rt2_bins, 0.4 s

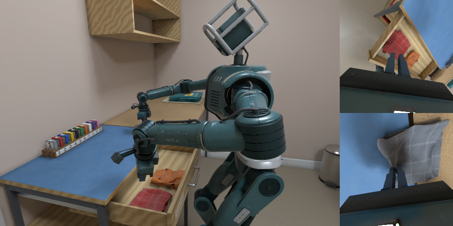R 526 -390 833, -3 -11 -99, -21 -97 11, 8. L 400 306 903, 19 -39 -90, 26 -87 43, 10. Base. Camera 247 928 1303, 8 -96 -27, -100 -8 -2

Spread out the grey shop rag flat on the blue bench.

0 126 123 171 124 127 129 245 128 128 128 128 128 128 232 128 128 128
